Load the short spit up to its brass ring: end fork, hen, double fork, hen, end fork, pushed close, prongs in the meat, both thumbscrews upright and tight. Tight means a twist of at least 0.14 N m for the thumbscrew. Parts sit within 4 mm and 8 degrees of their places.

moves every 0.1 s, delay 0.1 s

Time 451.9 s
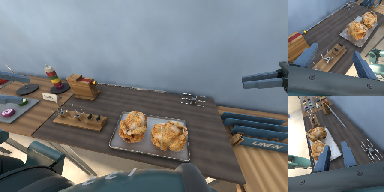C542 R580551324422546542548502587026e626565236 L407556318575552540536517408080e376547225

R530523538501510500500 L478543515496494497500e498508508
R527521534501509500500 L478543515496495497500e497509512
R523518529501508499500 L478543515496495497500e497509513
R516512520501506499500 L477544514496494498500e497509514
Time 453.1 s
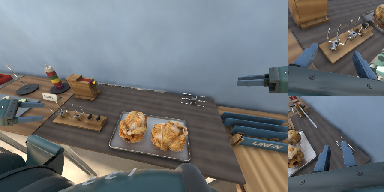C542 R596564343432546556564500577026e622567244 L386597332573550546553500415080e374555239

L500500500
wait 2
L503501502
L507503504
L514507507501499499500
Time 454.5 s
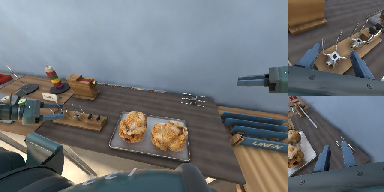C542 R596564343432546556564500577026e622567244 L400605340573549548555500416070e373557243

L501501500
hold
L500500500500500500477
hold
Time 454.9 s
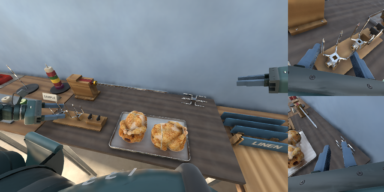C542 R596564343432546556564500577026e622567244 L400605341573549548555500416070e373558244

hold
hold
hold
hold
L500495500
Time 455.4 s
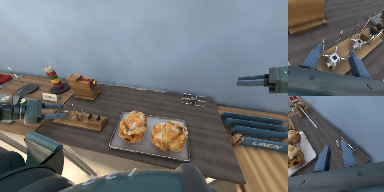C542 R596564343432546556564500577026e622567244 L401605341573549548555501416059e373558244

L500489500
L500479500
L501471500
L505466501500500501500
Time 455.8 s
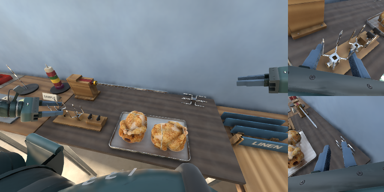C542 R596564343432546556564500577026e622567244 L400599341573549548555501416059e373556243

L510465503501500503500
L520471506502500506500e499492497
L530479509502500508500
L539486512502500511500
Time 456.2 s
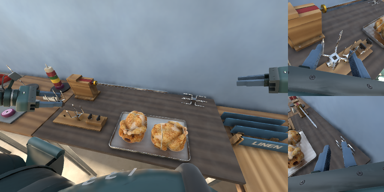C542 R596564343432546556564500577026e622567244 L407586342569553549555505416059e373551241

L545491514503500513500
L548493514503500514500
L548494513503500514500e497483527
L547495511503500514500
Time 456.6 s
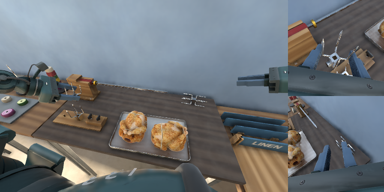C542 R596564343432546556564500577026e622567244 L426582348557564551552519417059e371543247

L547495511503500514500
L548496510503500514500
L546496510503500514500
L547496509504499514500
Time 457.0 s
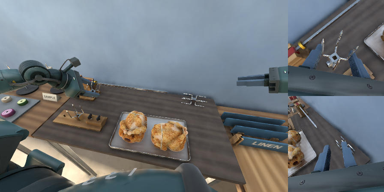C542 R596564343432546556564500577026e622567244 L446581352543573553546533418059e372539264

L547497509504499514500
L547497508503500515500
L547497507503500515500e538500566
L548498505503500515500e547497564
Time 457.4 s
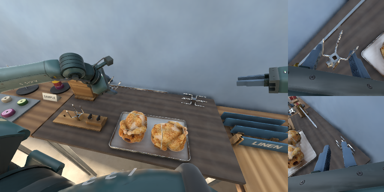C542 R596564343432546556564500577026e622567244 L466579356527578557537546420059e381540291

L549499504504500515500e556496558
L549499503504500515500e561495552
L549499502503500515500e569492545
L549500501503500516500
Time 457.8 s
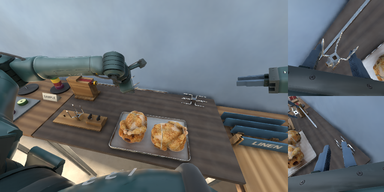C542 R596564343432546556564500577026e622567244 L487579358509578562526558423059e404538316

L550501500503500516500
L550500498503500515500
L550501497503501515500
L549502496504501515500e573488503
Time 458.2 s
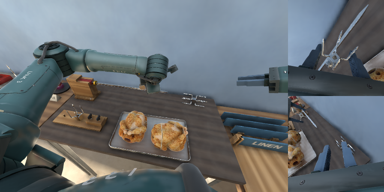C542 R596564343432546556564500577026e622567244 L508579358490576565512565425059e435535329

L548503495504500515500e575477494
L548502494503500515500e574477486
L548503495503501515500e572485479
L543505499503501513500e563497477
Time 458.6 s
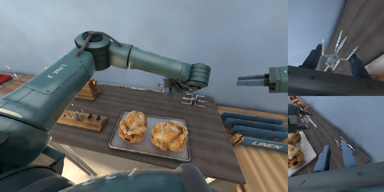C542 R596564343432546556564500577026e622567244 L528581356473568568497570429059e466528327

L537507504503501511500e552506477
L527509509501501507500e535512483
L518509512501501504500
L509508512
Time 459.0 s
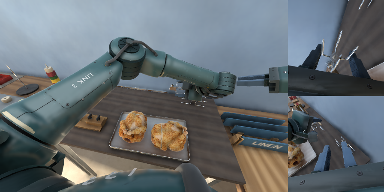C542 R596564343432546556564500577026e622567244 L542584359464562570486571431059e489529318

L504505508500500500500
L501503505
L501501503
hold
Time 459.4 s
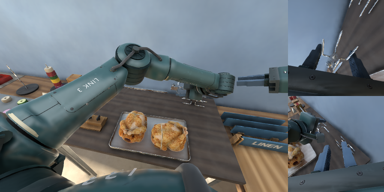C542 R596564343432546556564500577026e622567244 L544586362464561570486571431059e492532316

L500500500
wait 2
L500503498
L500507496
L501512494499501500500
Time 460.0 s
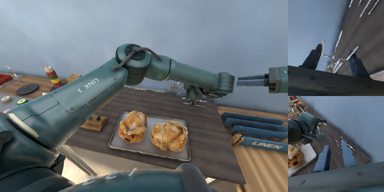C542 R596564343432546556564500577026e622567244 L544586362464561570486571431059e492533316

L501515492
L501513493499500501500
L501508496
L500504498
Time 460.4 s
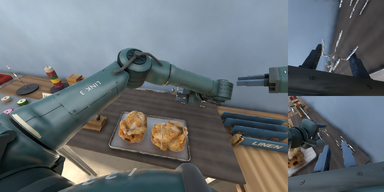C542 R596564343432546556564500577026e622567244 L545592359464562570485570430059e493535316

L500503498
hold
hold
hold
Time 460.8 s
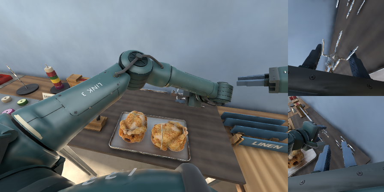C542 R596564343432546556564500577026e622567244 L545593358464562570485570430059e494536316

L498499500
L496499501
L492499502
L489500502
L486500503
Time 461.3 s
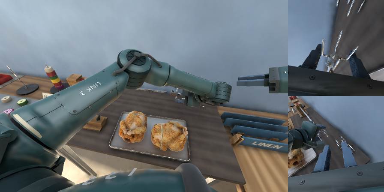C542 R596564343432546556564500577026e622567244 L543593359464562570485570430059e492536317

L485499503
L481499504
L476499505
L469500506
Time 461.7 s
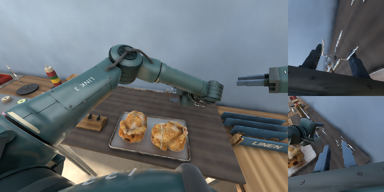C542 R596564343432546556564500577026e622567244 L536593360464562570485570430059e486534321

L462500508
L456500509
L453500510
L452500510
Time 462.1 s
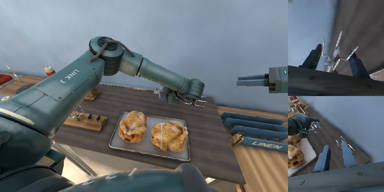C542 R596564343432546556564500577026e622567244 L521593363464562570485570430059e471530326

L451500510
L450500510
L451500510
L452500510
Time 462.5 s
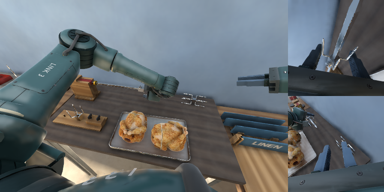C542 R596564343432546556564500577026e622567244 L500593367464562570485570430059e452527329

L452500510
L451500510
L451500510
L451500510
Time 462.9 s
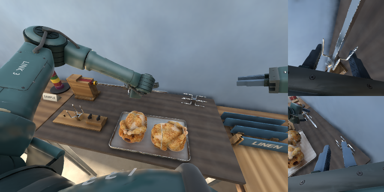C542 R596564343432546556564500577026e622567244 L479593371464562570485570430059e432525327

L452501509499500500500
L453501509e454508481
L453501509e457510479
L458501509e462512479
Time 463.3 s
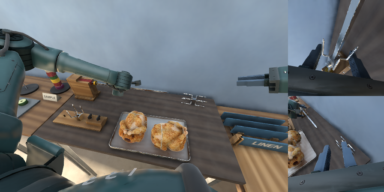C542 R596564343432546556564500577026e622567244 L459593376464563569485570430059e413526321

L464501507e468513480
L474501505e478510485
L483501503
L490501502
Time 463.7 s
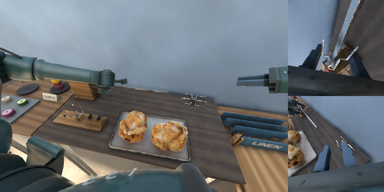C542 R596564343432546556564500577026e622567244 L444593379465562570485570430059e399531312

L494501501
hold
hold
L499500500500500500500
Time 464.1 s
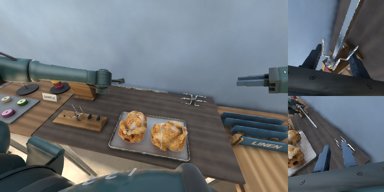C542 R596565343432546556564500577026e622567244 L442593379465563570485570430059e397532311

hold
hold
hold
L500500500500500500500
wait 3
